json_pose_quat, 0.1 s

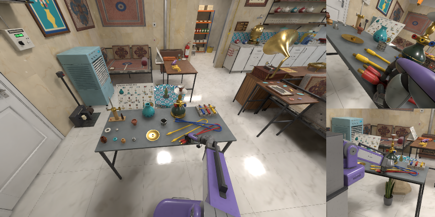R 595 -5 1, 3 37 -93, 81 54 24, 0, tips 18 39 105, 18 64 105, 6 36 87, -8 31 79, -18 32 71. Base. Camera 40 175 858, 76 4 -65, 5 -100 0
{"arm": {"position": [0.595, -0.005, 0.001], "rotation": [0.072, -0.446, -0.874, -0.176], "gripper": 0.000, "thumb": [0.018, 0.039, 0.105], "index": [0.018, 0.064, 0.105], "middle": [0.006, 0.036, 0.087], "ring": [-0.008, 0.031, 0.079], "little": [-0.018, 0.032, 0.071]}, "base": [0.000, 0.000, 0.000]}

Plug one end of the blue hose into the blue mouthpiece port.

{"arm": {"position": [0.595, -0.005, 0.005], "rotation": [0.073, -0.447, -0.875, -0.174], "thumb": [0.017, 0.039, 0.104], "ring": [-0.009, 0.031, 0.078]}}
